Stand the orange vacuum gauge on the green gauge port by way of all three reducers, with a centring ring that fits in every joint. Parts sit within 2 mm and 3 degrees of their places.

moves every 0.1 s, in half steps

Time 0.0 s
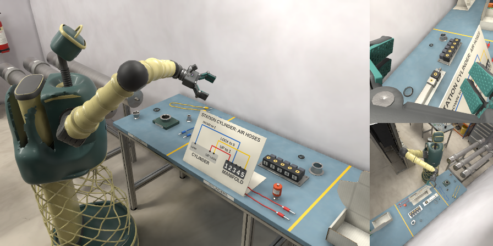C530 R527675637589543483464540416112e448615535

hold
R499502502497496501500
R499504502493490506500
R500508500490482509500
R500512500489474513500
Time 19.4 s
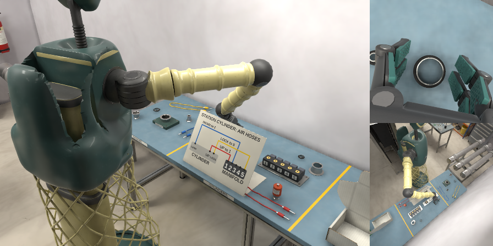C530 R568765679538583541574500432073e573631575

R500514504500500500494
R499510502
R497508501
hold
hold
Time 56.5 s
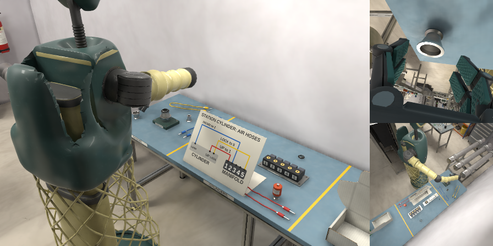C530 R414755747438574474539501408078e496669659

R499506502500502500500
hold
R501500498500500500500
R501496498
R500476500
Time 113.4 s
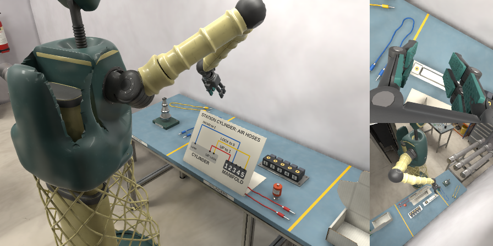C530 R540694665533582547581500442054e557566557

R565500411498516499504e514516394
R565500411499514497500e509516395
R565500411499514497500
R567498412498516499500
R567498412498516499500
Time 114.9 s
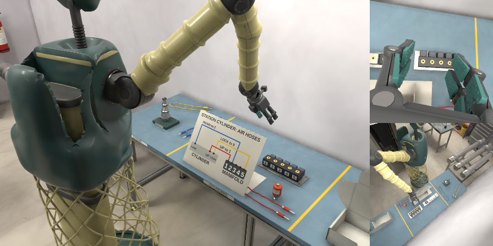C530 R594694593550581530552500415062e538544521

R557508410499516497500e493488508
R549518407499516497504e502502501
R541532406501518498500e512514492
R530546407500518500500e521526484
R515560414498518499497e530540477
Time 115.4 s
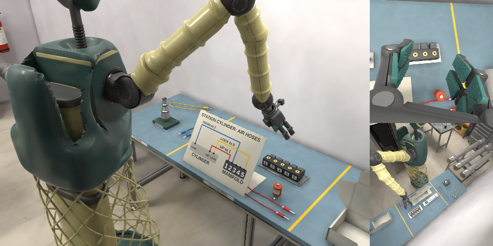C530 R607701568554581523539501408066e539546519

R500570421499518497500e536550473
R478582432501518498500e542560469
R467586441500516500500e543566471
R462588447498516499500e546566491
R463590450498514499500e545572493
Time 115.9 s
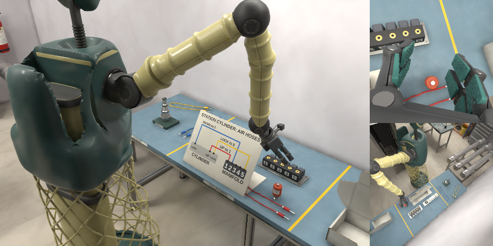C530 R603723550557581514524500403063e550562511

R465588455501514498500e544574497
R469582458501512498500e542572503
R476566472e532560499
R489546489500504500500
R494524498
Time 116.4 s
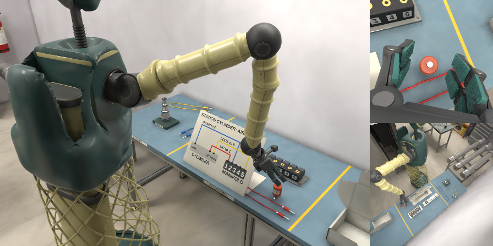C530 R597743541559580510516501401063e559579510

hold
hold
hold
hold
hold
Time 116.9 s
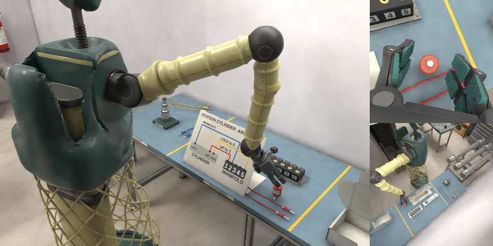C530 R597744541559580510515501401063e560580510

R494496504
hold
hold
hold
hold
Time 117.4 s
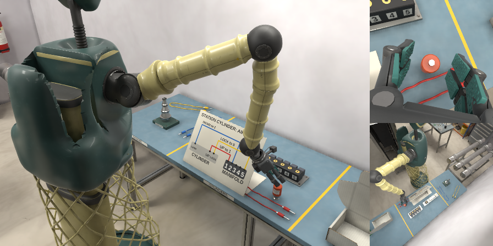C530 R596743542559580509515501401063e560580510

hold
hold
hold
hold
hold
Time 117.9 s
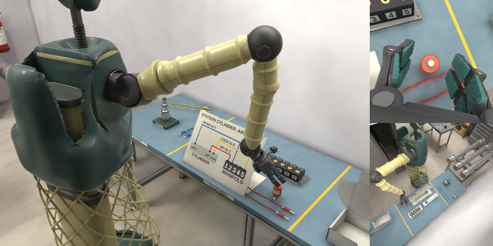C530 R596744541559580510515501401063e560580510

hold
R500516500498500499503
R504536500498500499494
R510552497
R512554496500498500488
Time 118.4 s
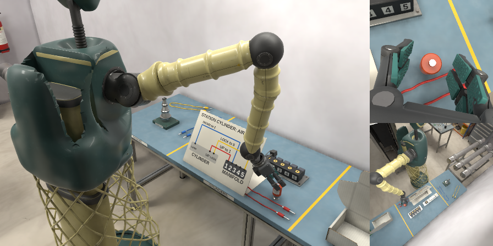C530 R597749541559580509515500401066e562587508

R510548497
R505534498500500500485
R500520500
R497510503500500500481
R494506504
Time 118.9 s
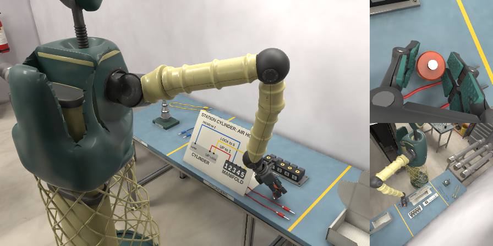C530 R600759540559581509516500401048e564596505

R492504504
R492502504
hold
hold
R495498502499500497482
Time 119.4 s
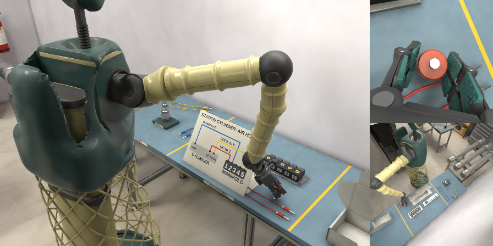C530 R599761541558581509516500401045e565597505

hold
R497500501500500500500
hold
hold
hold
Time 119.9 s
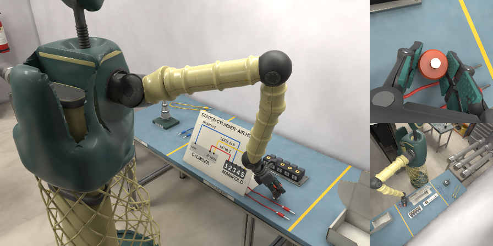C530 R599760541559580509516500401039e565597505

hold
hold
hold
R503506497
hold
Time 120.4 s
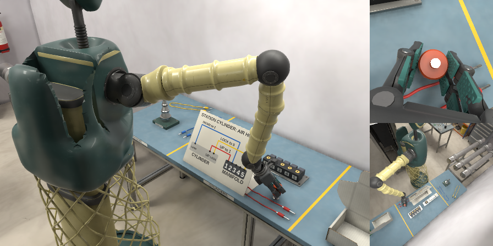C530 R599761541559580509516500401039e565598504

hold
R504480501
R506454507500498500500
R518426521500494500500
R524412534500490500500
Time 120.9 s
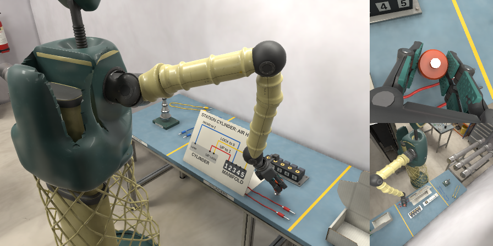C530 R601752543559580510518500402039e563589507

R529402543500486500500e471404543
R529402547500484500500
R528402551500484500500
R525402552500486500500
R519404558500484500500
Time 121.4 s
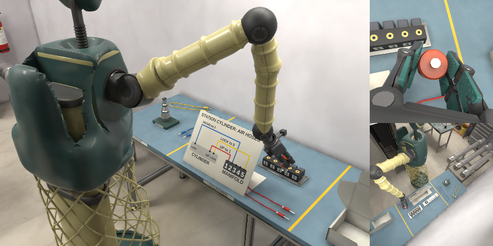C530 R609726555557580518531500405039e553564517

R509410567500482500500
R495420577500482500500e466442534
R479430584500482500500e470450540
R465446587500482500500e475462538
R456460590501482498500e482472538
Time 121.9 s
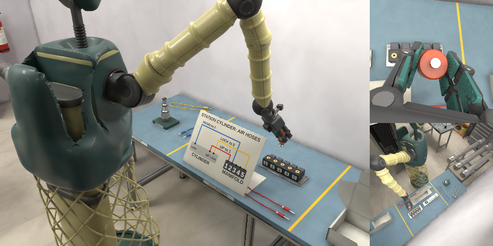C530 R606706576553581527546499411039e544548528

R448474589503482499500e487480542
R442486587502484501500e491484546
R436496587501484503500e495490549
R429498587500484500500
R427496588500484500500
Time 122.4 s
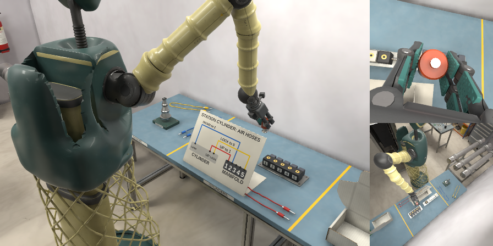C530 R590703600548580535559499419039e541544543

R425496587500484500500
R427498586502484501500e492496563
R430500585502486501500
R429500587502486501500
R427498588500484500500e498506546
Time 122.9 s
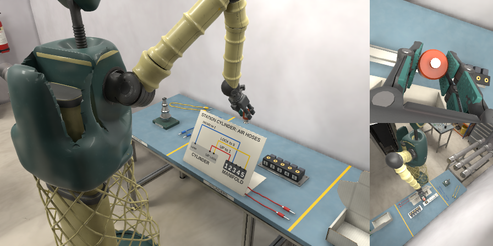C530 R570703623543580541569499428039e538542562

R427498586500484500500e496506545
R430498585502484501500e489504558
R430498585502484501500e481502568
R429498587502484501500e475500572
R429498587502486501500e471500572
